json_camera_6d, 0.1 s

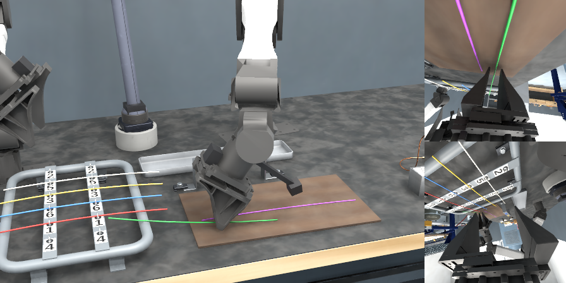R -335 -18 1034, 64 67 37, -4 -45 89, 75. L 16 139 969, -54 80 26, 14 39 -91, 21. Camera 1377, -2 -92 -39
{"right": {"position": [-0.335, -0.018, 1.034], "rotation": [-0.767, 0.585, 0.263, -0.041, -0.454, 0.890], "gripper": 0.075}, "left": {"position": [0.016, 0.139, 0.969], "rotation": [0.830, 0.456, 0.320, 0.137, 0.390, -0.910], "gripper": 0.021}}

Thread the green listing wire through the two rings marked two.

{"right": {"position": [-0.335, -0.017, 1.034], "rotation": [-0.768, 0.584, 0.263, -0.041, -0.455, 0.890], "gripper": 0.075}, "left": {"position": [0.016, 0.139, 0.969], "rotation": [0.830, 0.456, 0.320, 0.137, 0.390, -0.910], "gripper": 0.018}}
